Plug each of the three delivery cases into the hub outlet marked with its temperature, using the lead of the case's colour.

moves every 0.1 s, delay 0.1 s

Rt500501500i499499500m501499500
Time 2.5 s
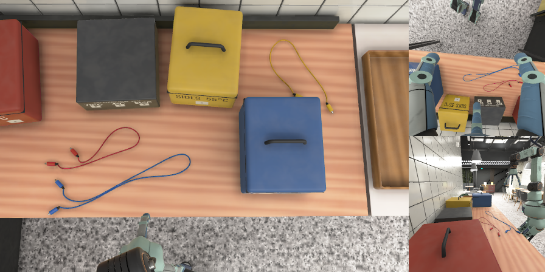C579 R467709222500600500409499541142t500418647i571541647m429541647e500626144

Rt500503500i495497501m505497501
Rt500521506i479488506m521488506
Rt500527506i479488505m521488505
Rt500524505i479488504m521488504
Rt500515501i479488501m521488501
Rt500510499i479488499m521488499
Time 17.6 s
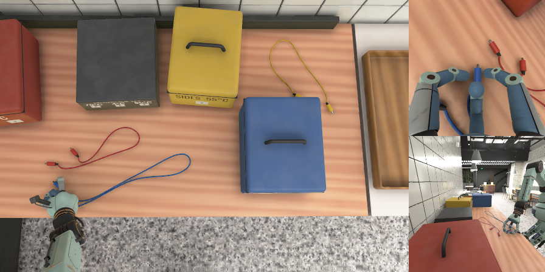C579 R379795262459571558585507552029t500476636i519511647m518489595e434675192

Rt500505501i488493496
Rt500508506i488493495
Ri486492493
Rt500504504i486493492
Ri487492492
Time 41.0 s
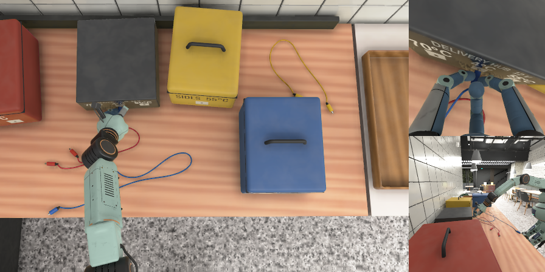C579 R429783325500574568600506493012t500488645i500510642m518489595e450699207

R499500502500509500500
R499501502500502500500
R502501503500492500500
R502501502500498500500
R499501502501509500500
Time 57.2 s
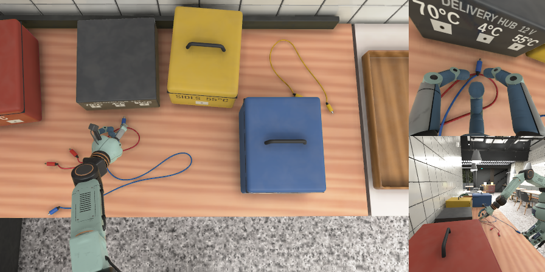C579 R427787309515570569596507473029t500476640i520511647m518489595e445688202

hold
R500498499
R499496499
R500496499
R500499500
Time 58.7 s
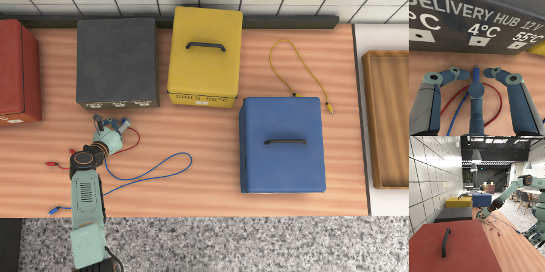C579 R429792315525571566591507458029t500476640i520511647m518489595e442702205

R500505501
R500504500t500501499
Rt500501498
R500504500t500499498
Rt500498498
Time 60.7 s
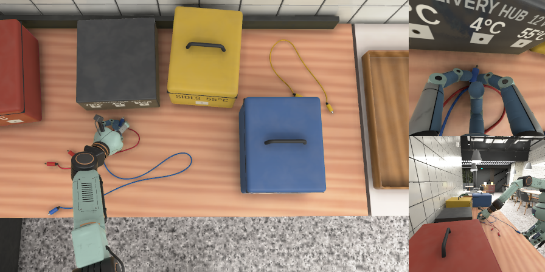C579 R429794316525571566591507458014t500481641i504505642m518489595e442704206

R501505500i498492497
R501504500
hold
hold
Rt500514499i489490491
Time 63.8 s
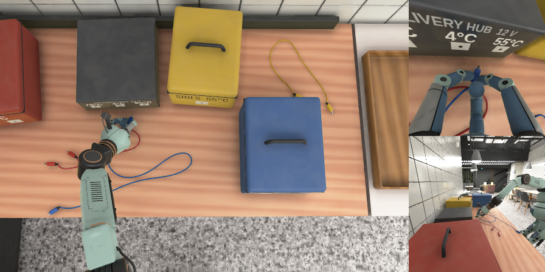C579 R438788316525571566591507458013t500485644i502508643m518489595e450699205

hold
hold
hold
hold
hold
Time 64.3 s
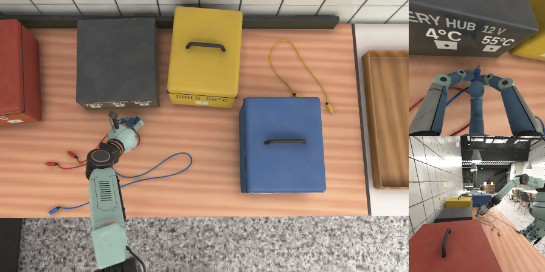C579 R441788316525571566591507458013t500485644i502508643m518489595e455699206

hold
hold
hold
R490492499500487500500
R479485498499474501500
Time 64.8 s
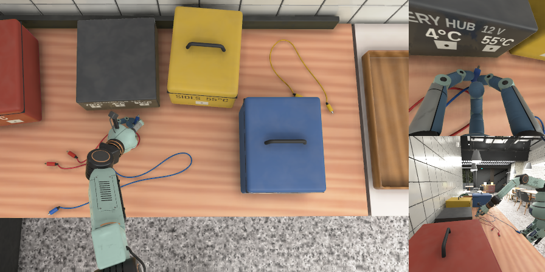C579 R442788316525571566591507458013t500485644i502508643m518489595e455699206

R476486500500471501500
R479492505502474500500
R487496505502484500500
R495498502501494500500
hold
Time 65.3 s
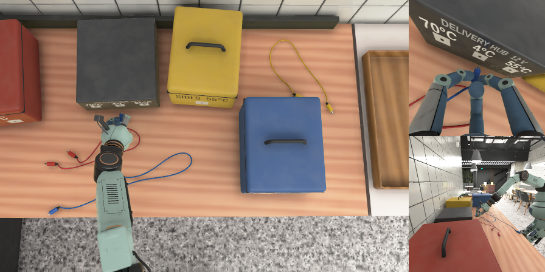C579 R431782318496570571600506500013t500485644i502508643m518489595e459690204

hold
hold
hold
hold
R499502506499500500500
R499503512498501500500
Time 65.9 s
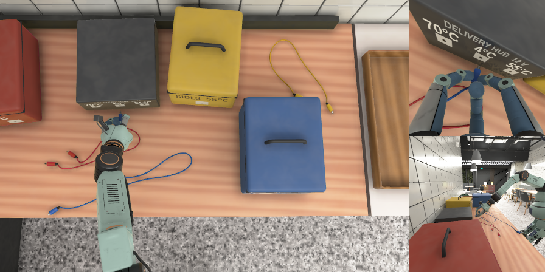C579 R430782318495570571600506501013t500485644i502508643m518489595e459690204

R499503511498501500500
R499501507
R500499505
R500500504
R500500504
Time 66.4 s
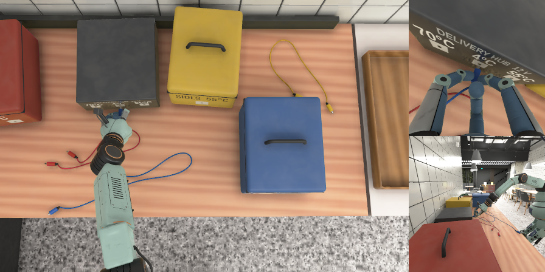C579 R430783322496572570600506500013t500485644i502508643m518489595e458696206

R500500503
R500499503
R500500504
hold
hold
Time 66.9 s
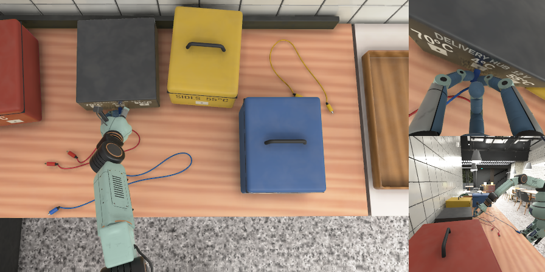C579 R430783324496572570600506500013t500485644i501508642m518489595e458698207

hold
hold
R501500501500499500500
R502500502500496500500
R502500503500494500500
R500501503500503500500
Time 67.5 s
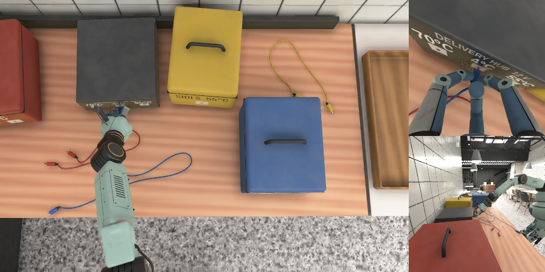C579 R430783324494572570600506502012t500485644i501508642m518489595e459698207

R497501503500511500500
R498501502500502500500
R502500502500492500500
R502500502500498500500
R499500502500509500500
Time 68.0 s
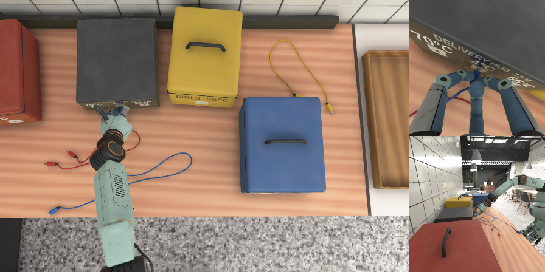C579 R430783325493572569600506503012t500486644i499508641m518489595e459699207

R499501502500502500500
R502500503501492500500
R502500502500498500500
R499500502500509500500
R499501502500502500500
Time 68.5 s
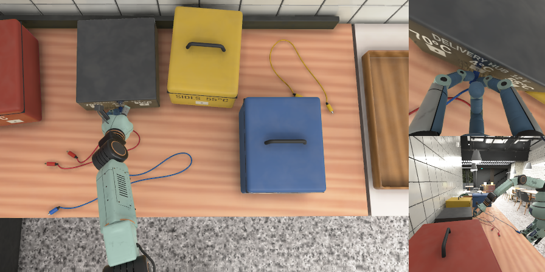C579 R430783325494572569600507502012t500486643i498508641m518489595e459700207

R502500503501492500500
R502500503500498500500
R499500502500509500500
R498500502501506500500
R501500503501498500500
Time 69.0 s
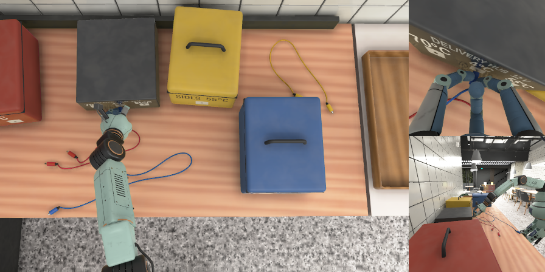C579 R430783325497572569600506497012t500486643i497508641m518489595e458701207

R502500503500496500500
R502500502
hold
hold
R502501503500495500500
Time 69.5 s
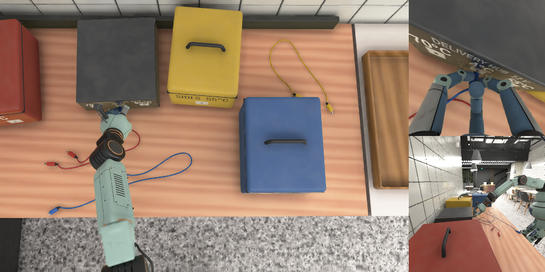C579 R430782325495572570600506500012t500486643i497508640m518489595e458701207

R503501504500493500500
R501501503500502500500
R499501503500510500500
R500501503500502500500
R503501504500492500500
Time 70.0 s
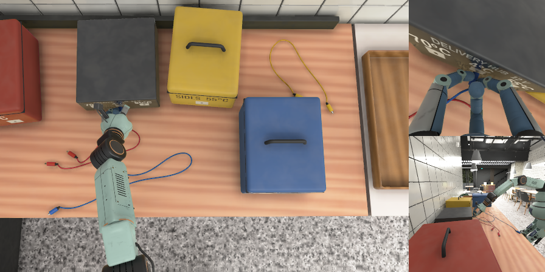C579 R430782326496572569600506499012t500486643i496508640m518489595e458702207

R502502504501499500500
R499502503501509500500
R500502503500502500500i501486496
R502502504500492500500
R502502504500499500500
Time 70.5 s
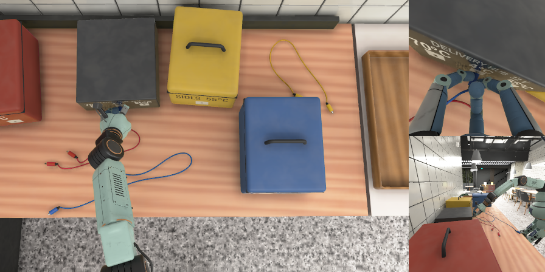C579 R429782326495572570600506500013t500487643i495508639m518489595e458702207

R500502504500509500500
R500503504500502500500
R502503504500492500500
R502503503500499500500
R500503503500510500500
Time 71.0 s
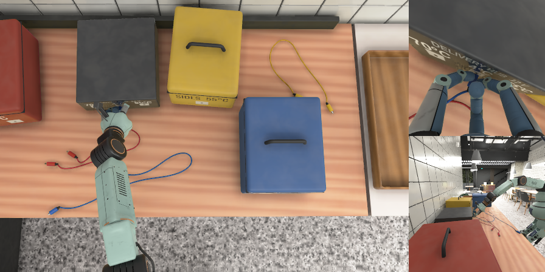C579 R430782327492572569600507504013t500487643i495507639m518489595e459702208

R500503503500506500500
R501503503501498500500
R502503503501496500500
hold
hold
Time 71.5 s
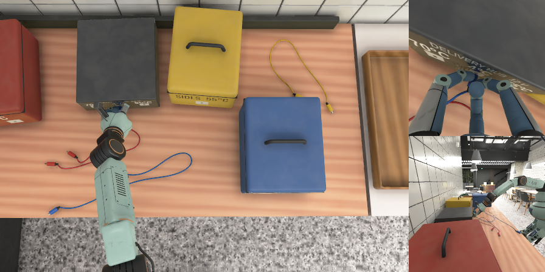C579 R430782327494571570600507501013t500486643i495507639m518489595e459702207

R501503500
R501503498
R501503498499500500500
hold
hold
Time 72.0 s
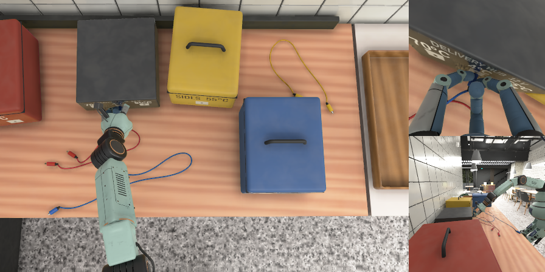C579 R430782326494571570600507501012t500486644i496507640m518489595e459701207

hold
Rt500489500i507502506
Ri511497506
Rt500489500i515495506
Rt500490499i515495505
Rt500495499i511497504
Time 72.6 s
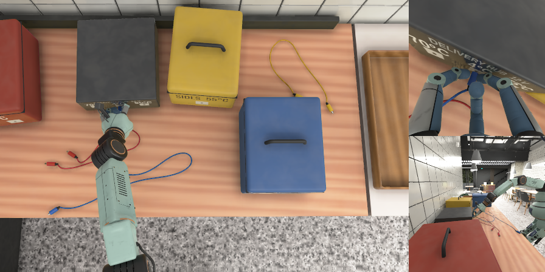C579 R430783326494572570600507501019t500476644i506505645m518489595e459701207

Rt500499499i506499503
Ri501501502
Rt500502500i497503500
Ri493504498
Ri491504496
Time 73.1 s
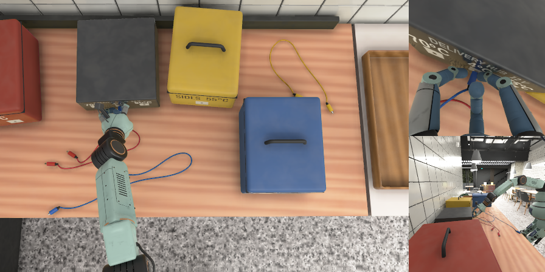C579 R430782326494572570600507501022t500472642i506505647m518489595e459701207

Ri492501495
Ri500498499
Rt500502499i505496501
R500501499500503500500i506496503
R499501498500508500500i509493503
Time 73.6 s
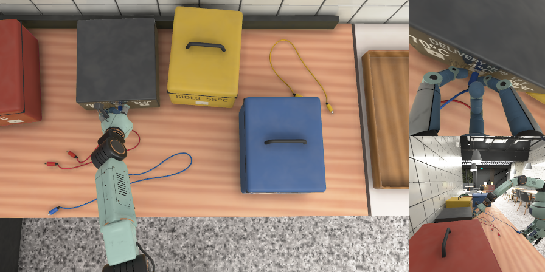C579 R430783326494572570600507501020t500473642i500507644m518489595e459701207

R498501498500512499500t500501499i510492503
R499501498501513499500i509491501
R498501497501513500500i504493499
R498501498501513500500i498496497
R498502498500510499500i490501495
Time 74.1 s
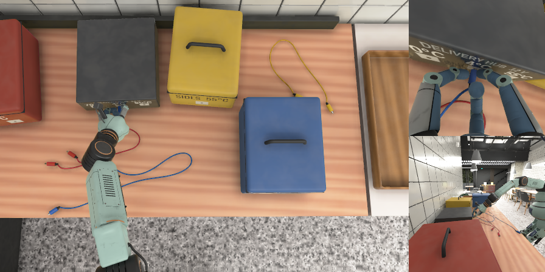C579 R430783325508571570598507481022t500475641i512500648m518489595e454704207

R499501498500505499500i484505494
Ri482503492
Ri482503492
Ri489501495
R499500500t500511502i503496501
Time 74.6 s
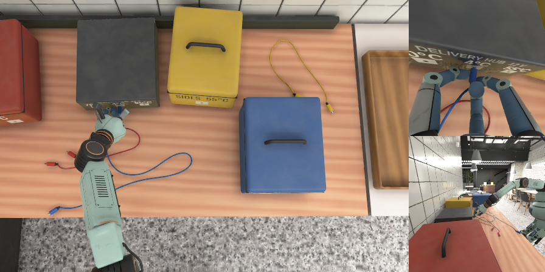C579 R430783324515571569596506472019t500475641i496507641m518489595e452707206

Rt500513501i505490498
Rt500514499i509492499
Rt500518494i510492500
Rt500521491i508491499
Ri504489497
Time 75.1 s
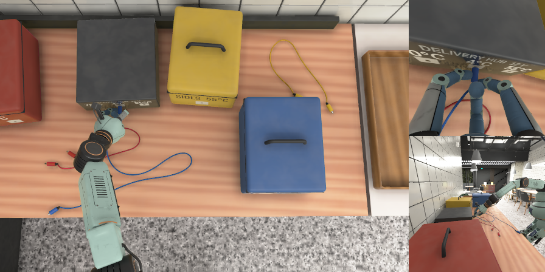C579 R430783324515571569596506473015t500483644i496509639m518489595e451707206

Ri498486495
Ri495484495
Ri497485497
hold
hold
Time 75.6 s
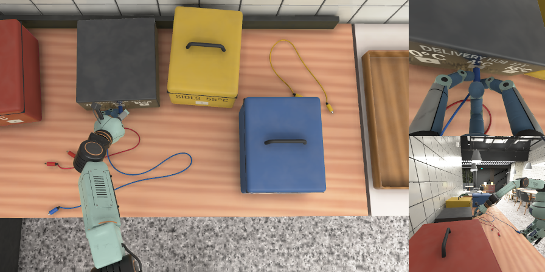C579 R429783324515571569596506473015t500487644i497512640m518489595e451707206

R503500504503500501500
R501501506506501501500
R499500506504508500500
R498500505502513500500
R501500503501503500500
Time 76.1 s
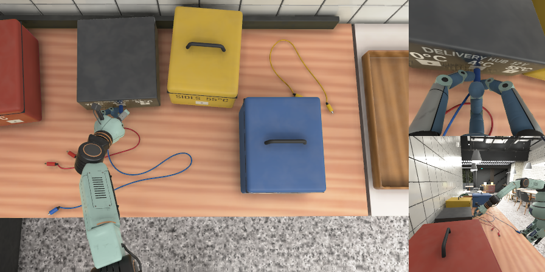C579 R429783325517568572595508469015t500488644i495513640m518489595e450709206

R504500502500492500500
R503499502500499500500
R500500503500509500500
R500500502500502500500
R503500501501491500500
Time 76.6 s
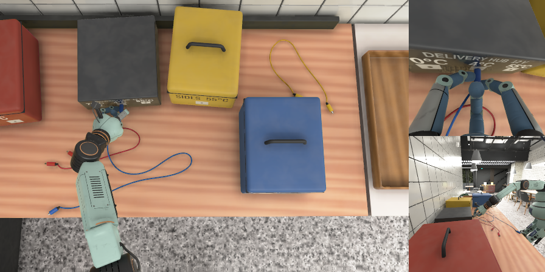C579 R429783326521567571593509464015t500489643i495514640m518489595e449714206

R502499502501499500500
R499500503500510500500
R499500502500506500500
R501500501500497500500
R502500500500496500500
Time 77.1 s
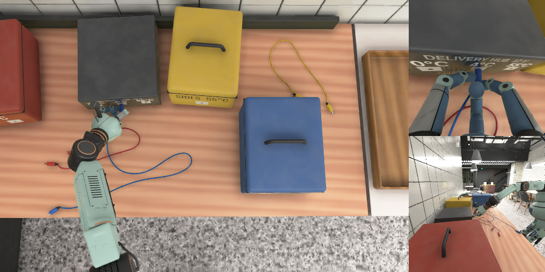C579 R429784326522567571592509463015t500490643i495514640m518489595e449715206

hold
R501500501
hold
R501500501500499500500
R501500502500495500500
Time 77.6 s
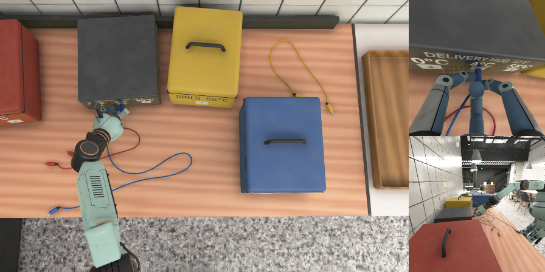C579 R429783326520567572594509466014t500490643i495514640m518489595e450712206

R502500503500493500500
R500500503500502500500
R498500503500510500500
R499500503500502500500
R502500502500491500500
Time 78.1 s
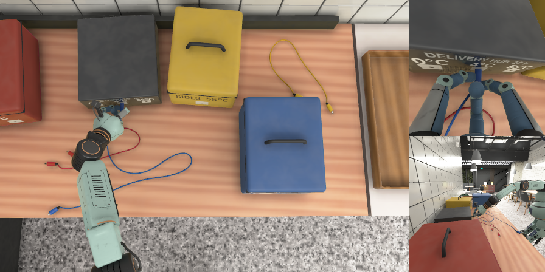C579 R429783327520567571593508465015t500490643i494514639m518489595e449715206

R501500502500498500500
R499500502500509501500
R499500502500502500500
R502500502501491500500
R502500501501495501500
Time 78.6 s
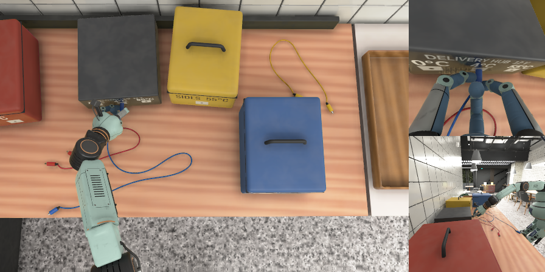C579 R429784327519567571594508467015t500491642i493515639m518489595e450714206

R500500502500503501500
R499500502500505500500
hold
hold
R502500502500497500500
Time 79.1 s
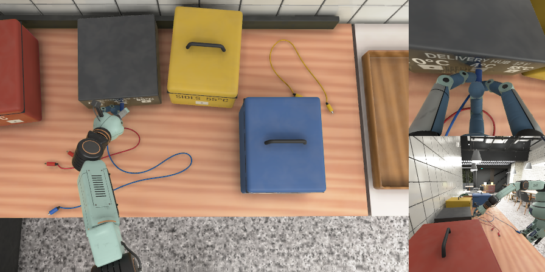C579 R429783327518567572594509468015t500491642i493514639m518489595e450713206

R502500502500496500500
R501500503500503500500
R499500504500511500500
R499500503500509500500
R501500503501499500500
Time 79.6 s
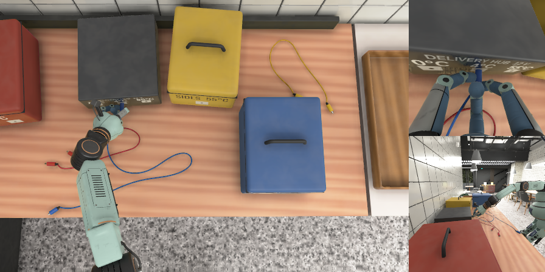C579 R429783327521567571593509464015t500491642i493515639m518489595e449718206

R504500502501490500500
R504500502500493500500
R501500503500504500500
R500500504500511500500
R500500503500508500500
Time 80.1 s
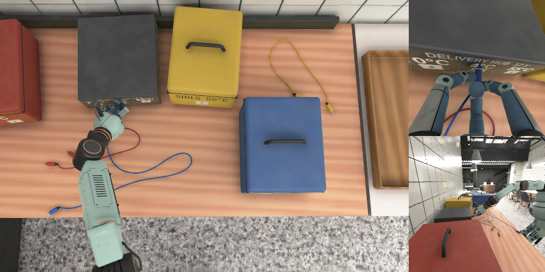C579 R429783327518567572594509468015t500491642i493514639m518489595e450715206

R502500502500500500500
R503500502501496500500
R503500502501497500500
R502500502500499500500
R502500502
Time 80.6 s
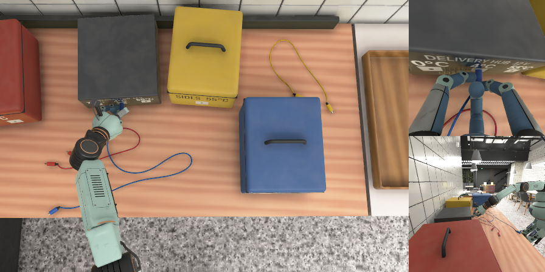C579 R429784327520567572594509466015t500491642i493515639m518489595e449717206

hold
R502500501
R502500497
R502500495
hold
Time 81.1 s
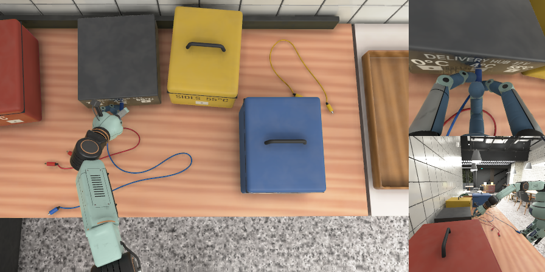C579 R429783327520567571594509466014t500490643i494514640m518489595e449714206

hold
R501500499
hold
Rt500491498i508505501
Rt500489501i511496501
Rt500489501i513494501
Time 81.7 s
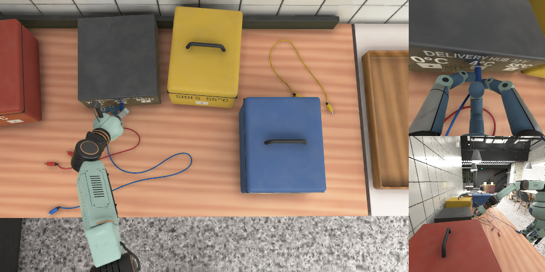C579 R429784326520567571594509466014t500488642i497513641m518489595e450712206

Rt500490500i514495502
Rt500490499i516496503
Rt500495499i517499504
Rt500499499i515507505
Rt500503499i503506503
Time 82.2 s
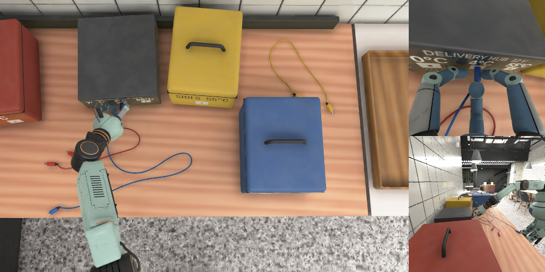C579 R429783326520567571594509466030t500472642i519508644m518489595e449712206

Rt500503499i497503501
Rt500503499i494499500
Rt500502499
Rt500502499
Rt500501499i499499499
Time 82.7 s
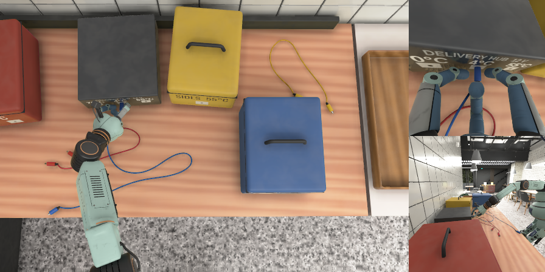C579 R429783326520567571594509466030t500476641i520513647m518489595e449712206

R500498497t500500499
R500493491499498499500t500500499
R501489485499496498500t500501499
R501490481500494499500t500501498
R501493479501493500500
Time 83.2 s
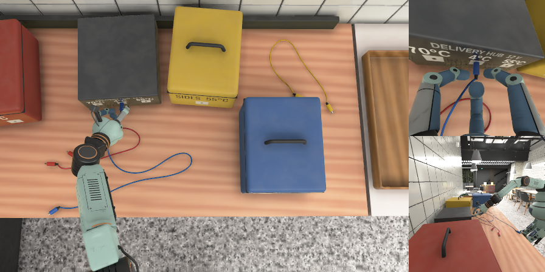C579 R429780322518567572595507470028t500477639i519512646m518489595e450703205

R502496476501491501500t500501499
R502498472499489502500
R502499466498488503500
R502501459496487503500
R502502453495486501500
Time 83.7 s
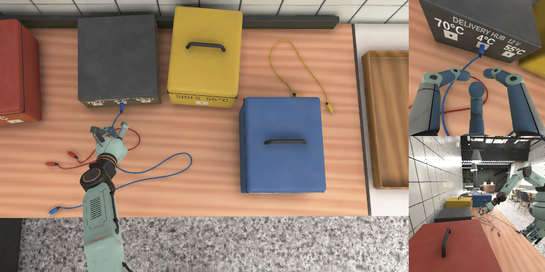C579 R430779306501567574599510489027t500478638i519512646m518489595e456682200

R503502447495484498500
R504503443496483495500
R505503441498483493500
R505502440500482494500
R505503440501480496500
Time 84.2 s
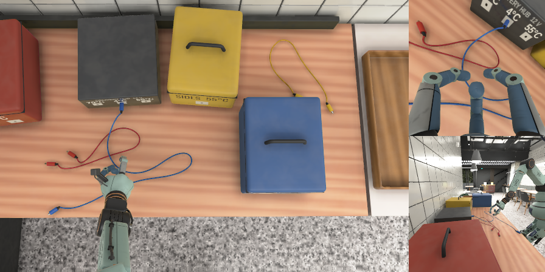C579 R431780276485572568598503519027t500478638i519512646m518489595e463664191

R505504439501479500500
R503508445500481503500
R500514461498486505500
R498515478498491505500
R498508492
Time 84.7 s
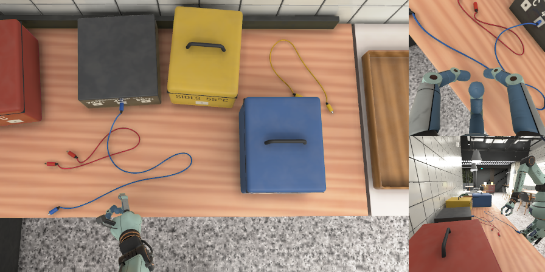C579 R433784248463571560587505548027t500478638i519512646m518489595e469656187

R500502499499499501500
hold
R500500501
B500501500
B502505500
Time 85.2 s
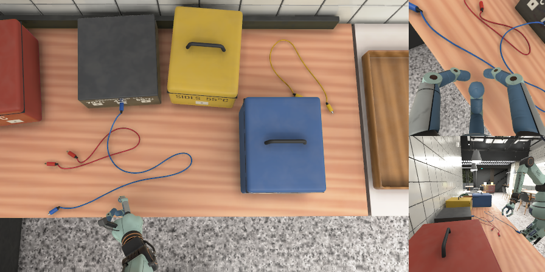C579 R432786247460571558586507550027t500478638i519512646m518489595e470658188

B504510500
B506516500
B508521500
B509525500
B511529500
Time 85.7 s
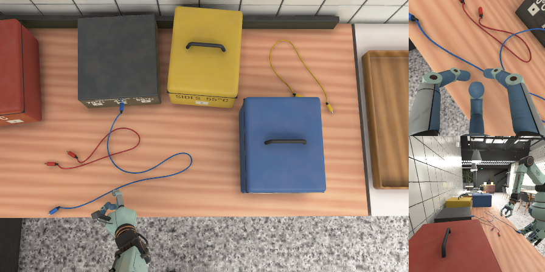C579 R427786253460571558586507550027t500478638i519512646m518489595e466658193

B512532500
B513534500
B513535500
B513536500
B513536500
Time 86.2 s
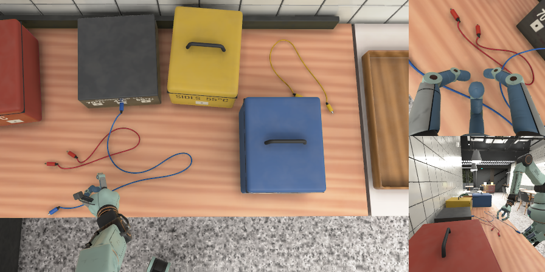C579 R413786267460571558586507550027t500478638i519512646m518489595e452658206

B513534500
B512531499
B510528499
B509525500
B508520500
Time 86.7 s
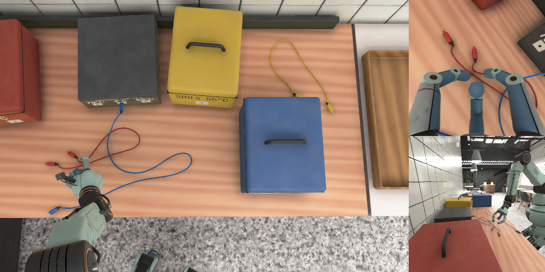C579 R400786280461571558586507550027t500478638i519512646m518489595e438658220

B506516500
B504511500
hold
hold
hold
